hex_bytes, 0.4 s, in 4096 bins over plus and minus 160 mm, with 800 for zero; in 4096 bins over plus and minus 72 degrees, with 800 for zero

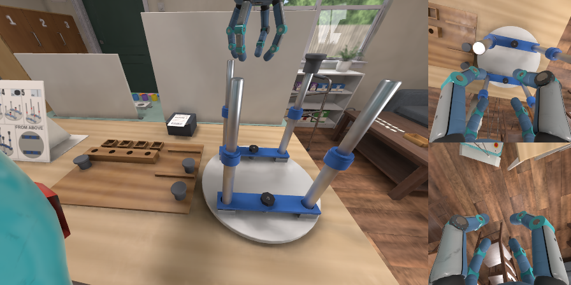R 454 -12 -155, 0 100 1, 92 -1 38, 46, tips 0 -30 123, 29 0 123, 0 29 123, -29 0 123. L 78 25 355, 0 100 2, 61 -1 79, 56, tips 0 35 123, 35 0 124, 0 -35 123, -35 0 124. Base. Head 38 36. Camera 1169, 0 59 81, 100 0 0

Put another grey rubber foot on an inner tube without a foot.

800800800800800800A0C8008008008008008008008008008008008009FB4B7AEF7FD7F59DA8CF800800800800800800800800800800800800800800800800800
